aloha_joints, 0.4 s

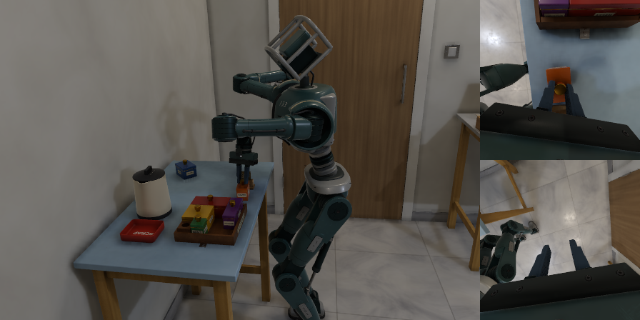R joints 101 37 77 116 79 91 43, 20 -582 190, 0 0 -100, -29 -96 0, 37. L joints 99 19 -110 128 -96 84 -10, 300 78 76, 10 19 -98, 89 -46 0, 21. Torso joints 403. Base. Camera 287 1563 745, 1 -93 -36, -100 1 -6
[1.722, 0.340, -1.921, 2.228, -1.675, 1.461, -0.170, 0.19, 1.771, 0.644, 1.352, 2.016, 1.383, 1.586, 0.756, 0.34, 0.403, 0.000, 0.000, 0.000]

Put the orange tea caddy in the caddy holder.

[1.736, 0.345, -1.905, 2.234, -1.653, 1.470, -0.174, 0.00, 1.771, 0.645, 1.352, 2.016, 1.383, 1.586, 0.756, 0.34, 0.403, 0.000, 0.000, 0.000]
